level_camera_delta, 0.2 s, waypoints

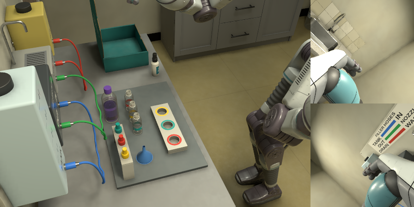R -3 410 926, 48 3 -88, -86 -19 -48, 119, tips 21 -14 152, 30 130 154, 6 130 155. L 354 433 283, -83 11 -55, -55 -6 83, 119, tips 21 14 152, 30 -130 154, 6 -130 154. Base. Camera 901, -1 67 74, 100 2 0

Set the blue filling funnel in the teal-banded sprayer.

R499500502500500500500t500500500 L499499502500500500500 B494513511
